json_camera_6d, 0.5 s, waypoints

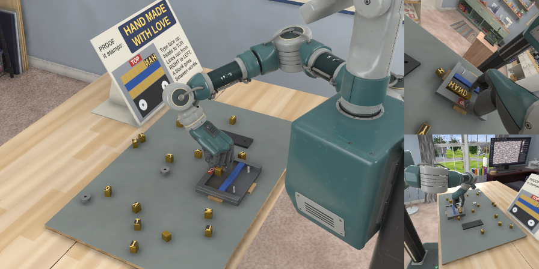R 44 82 1321, 2 81 59, 89 26 -39, 12, tips 14 28 124, 15 65 126, 6 44 65, -10 41 58, -21 41 52. Camera 885, 0 -82 -58
{"arm": {"position": [0.044, 0.082, 1.321], "rotation": [0.463, -0.530, 0.711, 0.886, 0.255, -0.386], "gripper": 0.012, "thumb": [0.014, 0.028, 0.124], "index": [0.015, 0.065, 0.126], "middle": [0.006, 0.044, 0.065], "ring": [-0.010, 0.041, 0.058], "little": [-0.021, 0.041, 0.052]}}

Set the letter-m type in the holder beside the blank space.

{"arm": {"position": [0.028, 0.029, 1.351], "rotation": [0.328, -0.624, 0.709, 0.944, 0.181, -0.277], "gripper": 0.015, "thumb": [0.015, 0.025, 0.125], "index": [0.015, 0.068, 0.126], "middle": [0.006, 0.043, 0.072], "ring": [-0.010, 0.040, 0.064], "little": [-0.022, 0.040, 0.057]}}
